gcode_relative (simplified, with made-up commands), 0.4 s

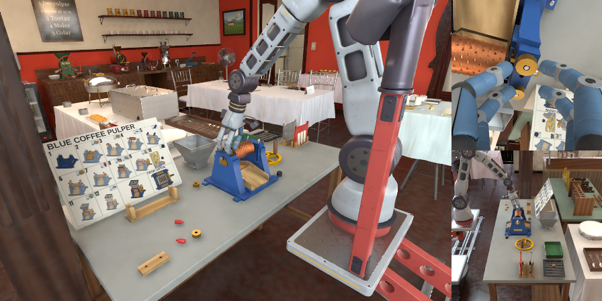R 763 56 186, 24 8 -97, -31 95 0, 32, tips 18 -24 147, 18 24 146, -18 23 146, -18 -24 147. Base. Camera 107 699 550, 67 -64 -38, -70 -71 -3

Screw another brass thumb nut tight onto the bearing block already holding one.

G91 G1 X-5.6 Y7.0 Z-5.8 A0.0 B-0.2 C33.5 S31.9
